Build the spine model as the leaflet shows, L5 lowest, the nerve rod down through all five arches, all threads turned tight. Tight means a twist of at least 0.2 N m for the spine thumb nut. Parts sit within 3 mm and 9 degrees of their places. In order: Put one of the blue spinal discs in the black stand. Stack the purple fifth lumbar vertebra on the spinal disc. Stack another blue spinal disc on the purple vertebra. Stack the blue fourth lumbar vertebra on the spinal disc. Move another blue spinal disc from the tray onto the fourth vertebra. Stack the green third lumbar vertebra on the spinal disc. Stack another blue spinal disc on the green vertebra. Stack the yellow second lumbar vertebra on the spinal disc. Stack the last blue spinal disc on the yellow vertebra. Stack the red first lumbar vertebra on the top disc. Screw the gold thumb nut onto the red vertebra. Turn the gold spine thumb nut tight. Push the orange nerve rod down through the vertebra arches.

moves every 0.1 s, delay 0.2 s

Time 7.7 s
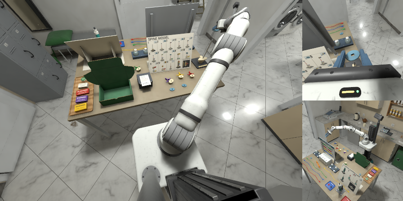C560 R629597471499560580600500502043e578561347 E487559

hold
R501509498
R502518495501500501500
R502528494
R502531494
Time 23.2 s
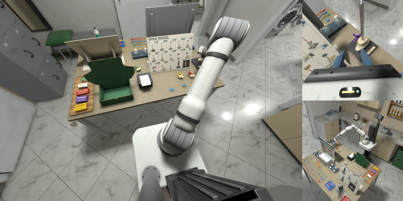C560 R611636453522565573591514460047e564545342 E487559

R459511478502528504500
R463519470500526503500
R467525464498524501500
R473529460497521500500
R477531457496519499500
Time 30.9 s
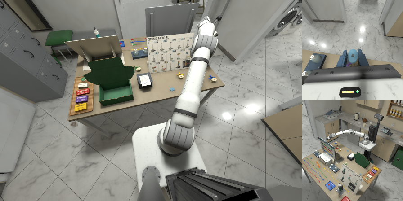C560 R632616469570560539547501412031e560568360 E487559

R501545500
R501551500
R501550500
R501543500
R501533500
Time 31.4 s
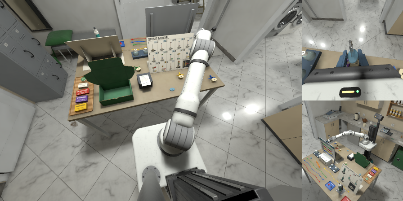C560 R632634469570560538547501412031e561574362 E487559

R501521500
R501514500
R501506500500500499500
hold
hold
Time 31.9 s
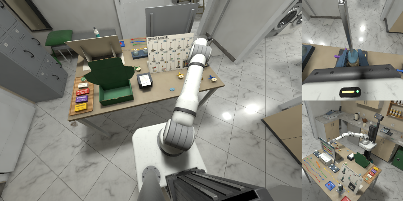C560 R632649469570560538547501412031e562581364 E487559

R501503500500500500514
hold
hold
hold
R498498499
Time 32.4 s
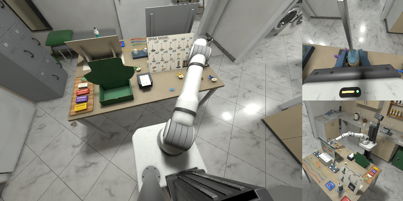C560 R632650469570560539548501412042e562582365 E487559

R492496495
R484495490500500500521
R471489482
R466484476499497501500
R486483472497489501500
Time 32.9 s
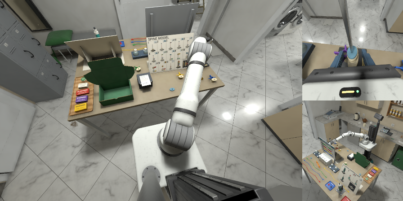C560 R629650467570560539548501412054e560578364 E487559

R516487470495481502500
R540493471495476502500
R546496474495475502500
R545499474497475500500
R544500472499476498500
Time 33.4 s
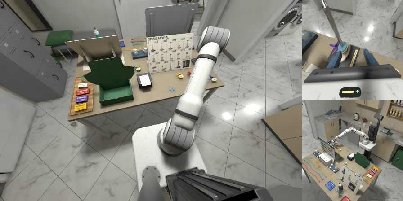C560 R630643453557563552569497428066e563557352 E487559

R539506466500476497500
R533509462501476497500
R523516458502478498500
R514521455502479499500
R503526454502481500500
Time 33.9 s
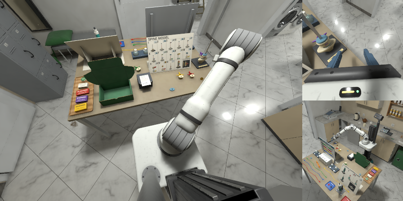C560 R650646437533562571592493462066e581554339 E487559

R495529453503483502500
R488529454504485504500
R484527456504486505500
R484520465503489504500
R487513476502493503500
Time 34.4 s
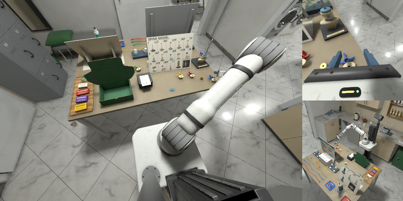C560 R649659413509559580600496491066e594555328 E487559

R493506489501496502500
hold
hold
hold
hold
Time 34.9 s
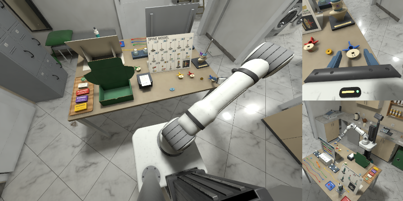C560 R645663405500557582600500501066e599557323 E487559

R500505506500501500500
R500511512
R499516513
R500516510
R500515505501501500500
R500515503
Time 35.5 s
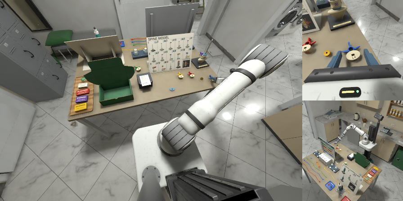C560 R645667408500557582600500500066e599560326 E487559

R500515502
R500513501
R500508500
hold
R500500500
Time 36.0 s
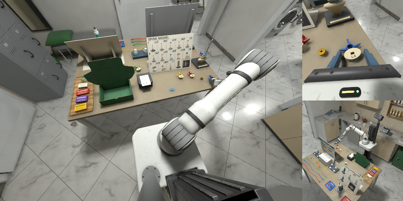C560 R645674410501556583600500499066e601566329 E487559

R500500500500500500460
R500500500500500500460
R500500500500500500460
R500499500500500500460
R500499500500500500460
R500500500500500500490
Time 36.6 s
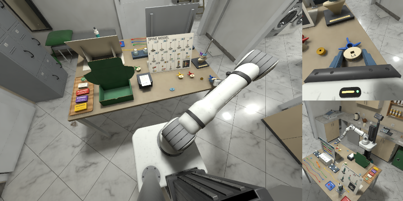C560 R645675410501556583600500499053e602567329 E487559

R500500500500500500490
R500500500500500500490
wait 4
R500491500
R499481501
R498468503
R495459507500499500500
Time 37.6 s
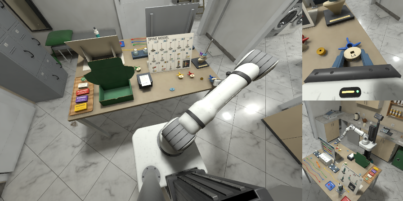C560 R645675410501556583600500499047e601566329 E487559

R491453515
R486452522500498500500
R483453526500498500500
R481454528500498500500
R481454529500498500500
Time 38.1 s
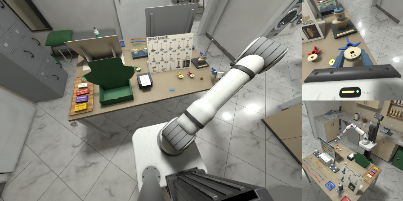C560 R642655416500556583600500500047e593554327 E487559

R482455530500498500500
R483456531500498500500
R485456533
R488457536501498500500
R490458538
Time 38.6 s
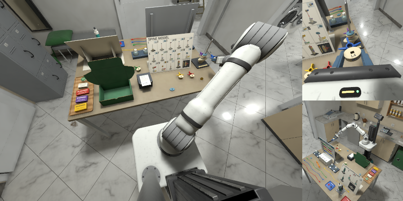C560 R633634429497556582600500503047e582544328 E487559

R494461540500498500500
R496462542
R498465545501499500500
R501467546501499500500
R503471543
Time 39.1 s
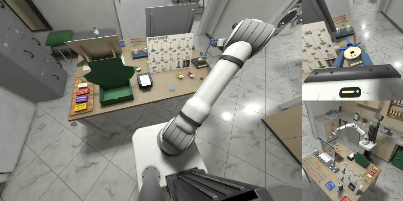C560 R628612450494557582600500507047e577545334 E487559

R505476538501499500500
R504483529
R503489519
R502493509
hold
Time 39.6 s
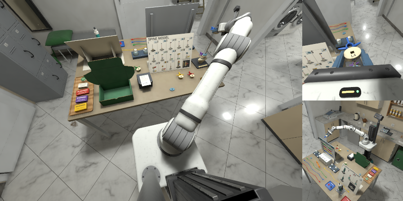C560 R629599470493557582600500509047e580561345 E487559

hold
hold
R500508497
R500517494
R501526493500501500500
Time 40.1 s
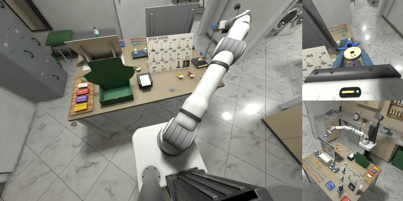C560 R629598472493556582600500509047e581565347 E487559

R501529493
R500527496
R500522498
R500518499
R500517499
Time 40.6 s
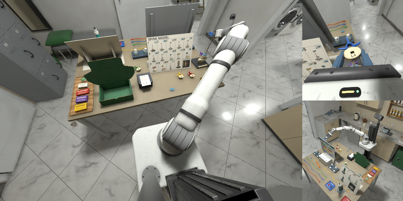C560 R630610469493556582600500508047e580562346 E487559

R500518499
R500522500
R501533500499500500500
R501542500
R501549500
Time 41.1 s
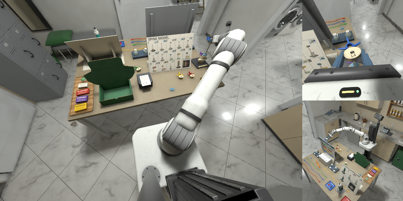C560 R629620469493556582600500508047e581565347 E487559

R501549500
R501541500
R501532500
R501521499
R501514499
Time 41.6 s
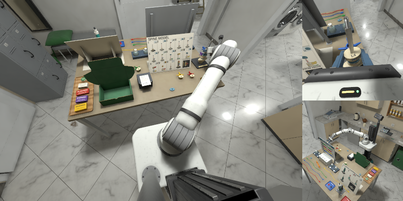C560 R629642469493557582600500508047e584574350 E487559

R501506500
hold
hold
R501503500499500500513
hold
hold
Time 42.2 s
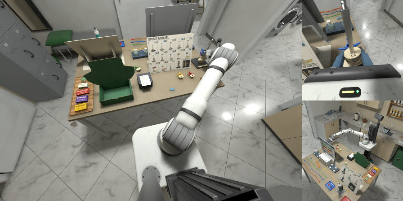C560 R630647469493556582600500508047e584577352 E487559

hold
hold
hold
R500498495
R501496487
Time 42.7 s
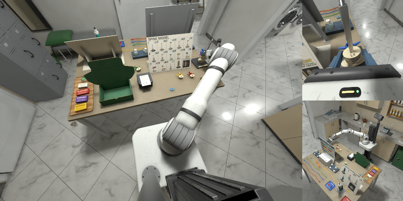C560 R630647469493557582600500508060e584577352 E487559

R502490474500500500487
R501484463
R498474457500499500500
R495465457499497500500
R492458459499496500500
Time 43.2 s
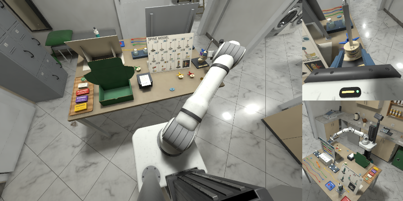C560 R630644460493557582600500508048e584568346 E487559

R491455460498495500500
R490454461498495500500
R490454461498495500500
R490454461498496500500
R490454461498496501500
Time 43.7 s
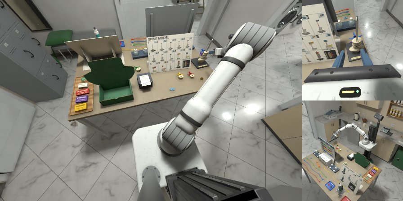C560 R627626441489558581599500513047e580545331 E487559

R490454461498495501500
R490455462499495500500
R490454461499495500500
R490454461498495500500
R491454461498495500500
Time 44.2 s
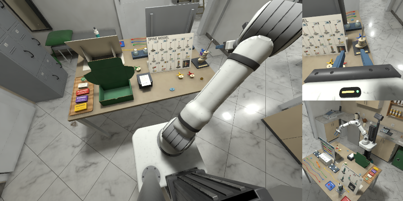C560 R622604422483560579598501520047e571529314 E487559

R490454461498496500500
R490456463498496500500
R492459466498496500500
R494467472499496500500
R496476480
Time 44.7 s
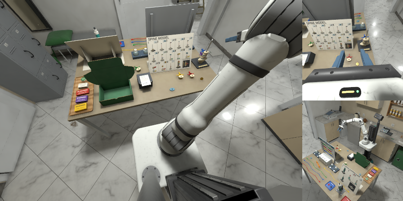C560 R617579400478561576596500528047e561519299 E487559

R497485488499498500500
hold
hold
hold
hold
